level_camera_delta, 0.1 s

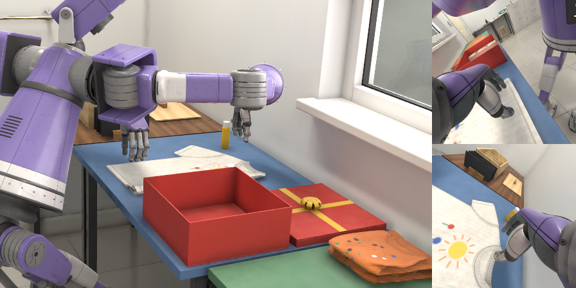R 117 646 2048, -1 100 0, -37 0 93, 52, tips 15 14 124, 21 80 125, 4 80 125, -12 81 121. L -215 671 1882, -7 99 -9, -45 5 89, 51, tips 15 -14 124, 21 -80 125, 4 -80 125, -12 -81 122. Base. Camera 753, 2 32 95, 100 -6 0

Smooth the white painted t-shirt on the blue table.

R492512514500500499501t500500500i500500500m500500500r500500500 L490507514503500498501t500501500i500500500m500500500r500500500 B500500500
